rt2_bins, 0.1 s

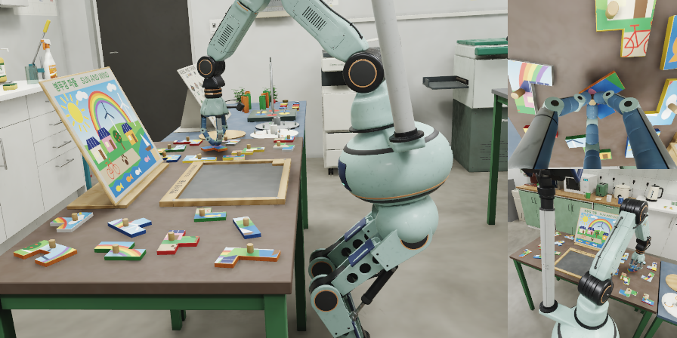R 448 -145 34, 0 0 -100, 55 84 0, 6, tips 0 -11 146, 10 6 146, -10 6 146. Base. Camera 142 1630 402, 10 -96 -26, -99 -9 -6

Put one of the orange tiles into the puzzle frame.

0 127 129 137 128 128 124 255 128 128 128 128 128 128 128 128 128 128 128 128
